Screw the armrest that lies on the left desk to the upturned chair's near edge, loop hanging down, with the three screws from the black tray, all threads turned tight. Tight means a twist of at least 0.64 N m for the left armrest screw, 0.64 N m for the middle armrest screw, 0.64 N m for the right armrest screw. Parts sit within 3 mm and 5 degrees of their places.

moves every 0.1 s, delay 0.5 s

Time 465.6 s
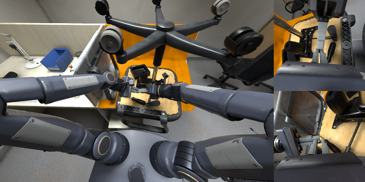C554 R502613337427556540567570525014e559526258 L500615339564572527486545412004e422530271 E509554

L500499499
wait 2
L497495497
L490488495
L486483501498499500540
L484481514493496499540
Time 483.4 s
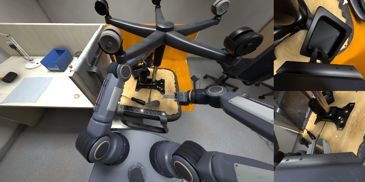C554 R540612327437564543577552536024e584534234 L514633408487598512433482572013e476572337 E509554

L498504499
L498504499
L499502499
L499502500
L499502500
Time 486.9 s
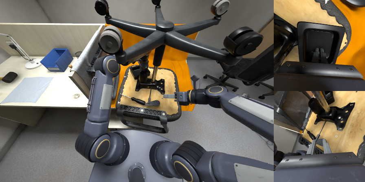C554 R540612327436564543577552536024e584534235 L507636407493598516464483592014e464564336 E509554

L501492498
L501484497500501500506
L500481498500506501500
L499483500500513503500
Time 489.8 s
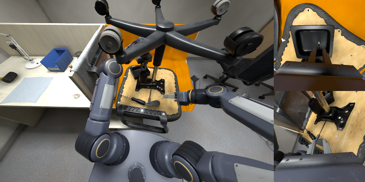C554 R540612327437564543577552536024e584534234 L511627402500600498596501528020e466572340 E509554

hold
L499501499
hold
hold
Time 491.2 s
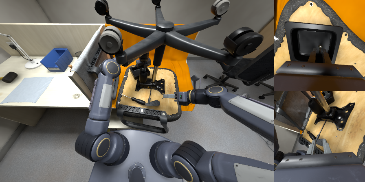C554 R540612327437564543577552536024e584534234 L510637402500600498593501537020e463574341 E509554

L500499499
hold
hold
hold
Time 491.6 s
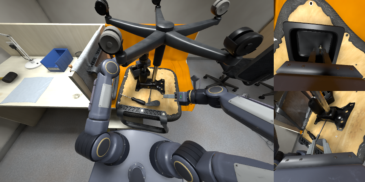C554 R540612327437565543577552536024e584534234 L510638402500600499593500537020e462574341 E509554

hold
hold
hold
hold
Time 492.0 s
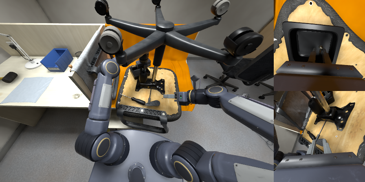C554 R540612327437565543577552536024e584534234 L510638402500600499593500537020e462574341 E509554

hold
hold
hold
hold
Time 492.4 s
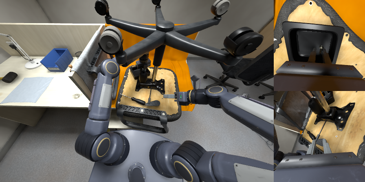C554 R540612327437564543577552536024e584534234 L510638402500600499593500537020e462574341 E509554

hold
hold
L499499499500500500480
hold
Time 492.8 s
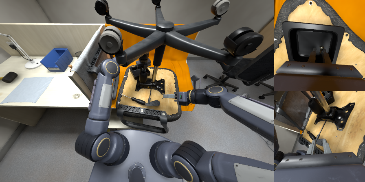C554 R540612327437564543577552536024e584534234 L510638402500600499593500537020e462574341 E509554

hold
hold
hold
hold
hold
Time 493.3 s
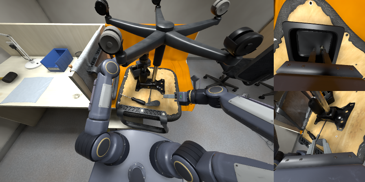C554 R540612327437564543577552536024e584534234 L510638402500600499593500537020e462574341 E509554

hold
R489497499500501501500 L500489499
R477495500500502503500 L500478499
R464492500500503504500 L499471499
R455490500500503505500 L497470499500498500500
R452489500500503506500 L494476496501491499500
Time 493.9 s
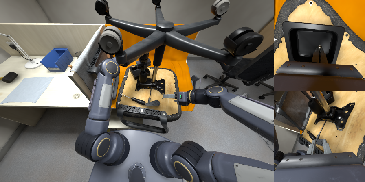C554 R540612327437564543577552536024e584534234 L510638402500600499593500537004e462574341 E509554

R453490500500503506500 L491483492503482499500
R461491500500503505500 L485490487505471498500
R473494499500502503500 L481496482505462496500
R487497499 L478499481505459494500
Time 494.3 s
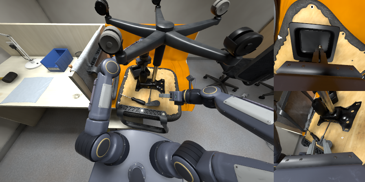C554 R528609327435562545576556534024e584534236 L510629402500600499593500537004e463571339 E509554

R496498499 L478499481505458493500
L479499481504459493500
L480499481503459492500
L479499480503458490500
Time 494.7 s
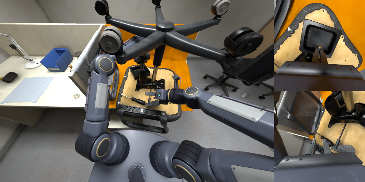C554 R510606328433557547573561530024e582532241 L506623398502600505576495565004e453559333 E509554

L480499481503459489500
L482498480502459487500
L485497479501459486500
L489497477500460485500
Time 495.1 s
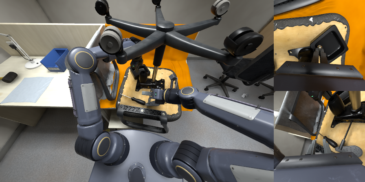C554 R508605328432556547573562530024e582531242 L496623390507599515521484596004e441547321 E509554

L493496476499461483500
L497495475497462481500
L499495474495463480500
L503495472494463479500
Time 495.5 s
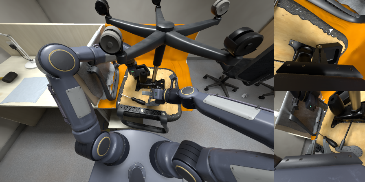C554 R508605328432556547573562530024e582531242 L488622382512596525458482589004e435538308 E509554

L507494471493464478500
L511493470491466477500
L513493470489466475500
L514492469487467475500
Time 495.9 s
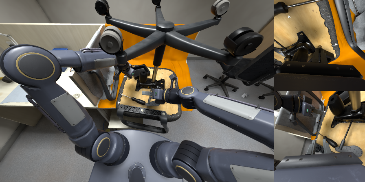C554 R508605328432556547573562530024e582531242 L485621372521593532413502550004e431532294 E509554

L515492468486468475500
L516492468485469475500
L515492469483470475500
L514492469482472475500
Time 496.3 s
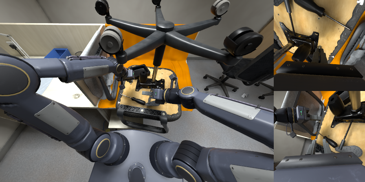C554 R508605328432556547573562530024e582531242 L489618359533587536407537497004e427530282 E509554

L514492471483474477500
L511494478486481482500
L507496485489487487500
L504498492494493494500
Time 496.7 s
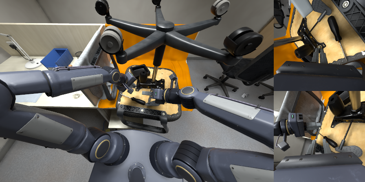C554 R508605328432556547573562530024e582531242 L496615346548580537440560447004e422530271 E509554

hold
hold
hold
hold
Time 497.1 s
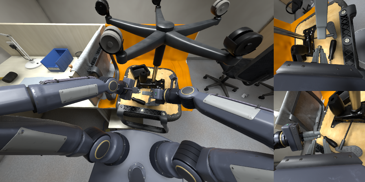C554 R508605328432556547573562530024e582531242 L501612335558572537482556419004e419531264 E509554

hold
hold
hold
hold
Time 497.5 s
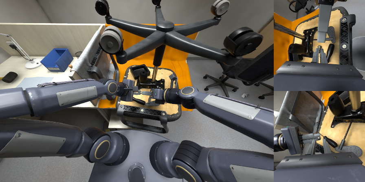C554 R508605328432556547573562530024e582531242 L501612334559572537487554417004e419531264 E509554

R500499500
hold
R500500500
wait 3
R500499499 L501499499
Re504508496 Le499506496
Re506514494 L500499500e498512492
Re506518492 Le497516490
R500498500e506519492 Le496518490
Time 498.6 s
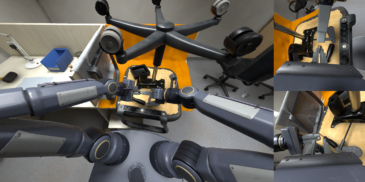C554 R508605328432556547573562530024e581531243 L501612334559572537487554417004e419531264 E509554

Re506522492 L500499499e496520490
Re506523492 Le496522490
Re505523492 Le497522491
Re504522493 Le498521492
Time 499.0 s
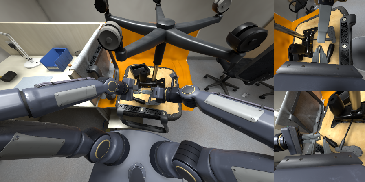C554 R508601328432556547573562530024e583532240 L501608334559572537487554417004e418531261 E509554

Re503519495 Le498519494
R499500499e502516496 L500500500e498516496
Re501512497 Le499512497
L500500499
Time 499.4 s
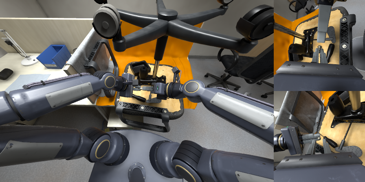C554 R509593328432556547573562530024e586534237 L501600334559572537487554417004e417532257 E509554

R500500500
hold
hold
hold
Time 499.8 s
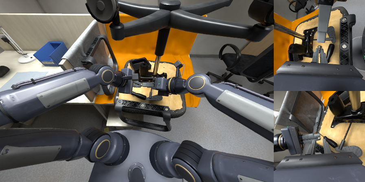C554 R508587328433556547573562530024e587535235 L501593334559572537487554417004e416533255 E509554

R496503502
R492506504
R491507505500501500500
R493506505
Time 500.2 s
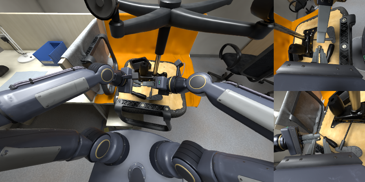C554 R508586328432556547573562530024e587535235 L501593334559572537487554417004e416533255 E509554

R494504504
R495504504
R497502502
hold
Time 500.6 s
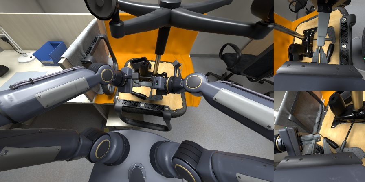C554 R506589330433557548573562530024e585533238 L501593334559572537487554417004e416533255 E509554

hold
R500500499500500500476
hold
hold
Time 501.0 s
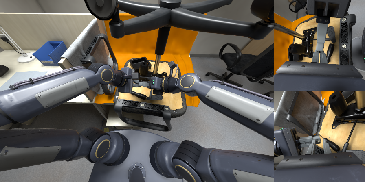C554 R504590332433556548573562529024e583532241 L501593334559572537487554417004e416533255 E509554

hold
hold
hold
L500500500500500499512
hold
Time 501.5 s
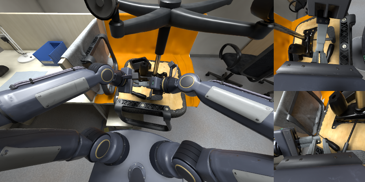C554 R504590332433556548573562529014e583532241 L501593334559572537487554417004e416533255 E509554

hold
L500499499
hold
hold
L497496497
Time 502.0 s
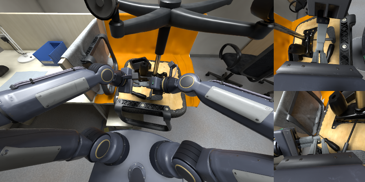C554 R504590332433557548573562529014e583532241 L502594334560571537487554417004e416533255 E509554

L490488493
L480486489499500499510
L468490485495499497500
R498500499502497497500 L458496482492497495500
R496501499506493492500 L454502481490497493500e490520465
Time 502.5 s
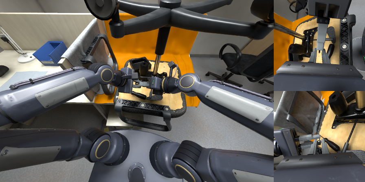C554 R504590332433556548573562529014e583532241 L501593334560571537487554417016e416533254 E509554

R493502498510488486500 L451506481488497493500e493520469
R491504496515482481500 L449507481487497493500e497516473
R489504496518478477500 L449507481487496493500e501511478
R488505496518475475500 L449508481487496494500e503507483
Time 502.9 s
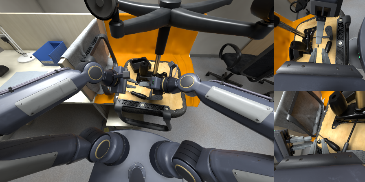C554 R504590332433557548573561530014e582532241 L490589329561571535490551414016e412539241 E509554

R488505495518472475500 L449508481487497494500
R489505495517471476500 L449508481486497495500
R489504495516470476500 L449507481486497495500
R488504496515470477500 L451507481487497496500
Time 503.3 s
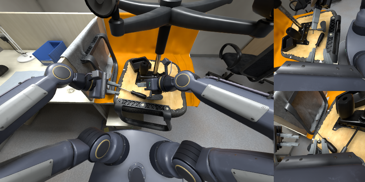C554 R500591331437564544575536555014e580531244 L469590321568569526499536407026e410545229 E509554

R488504496514469478500 L458506484488498497500e500495509
R489504496513468479500 L469505488491499498500
R489505495512466479500 L481503493494499499500
R489505495511465480500 L493501497
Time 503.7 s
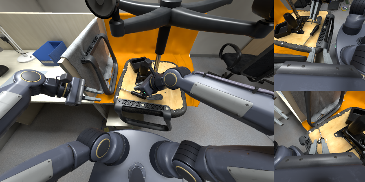C554 R495593329446575538550492586014e575529250 L447593312573566516507517402026e412546226 E509554

R489504495510465481500 L499500499
R489504495509465482500
R489504495508464483500 L501500500500500500500
R490503496506463484500
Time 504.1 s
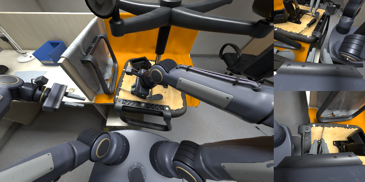C554 R490595327456585531497465594014e569527256 L431595306577564509510502401026e412544229 E509554

R490503495505462484500
R489503495504463485500e480501516
R489503495503462486500e480502516
R489504495502461487500e481504518 L500499499
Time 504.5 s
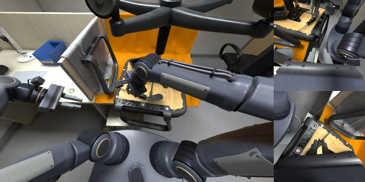C554 R485597325468592523441462571014e562527263 L430596306576564508511500401026e413544229 E509554

R490504495500461488500e482506519
R490503495499460489500
R490503495498462490500
R491504496497465491500
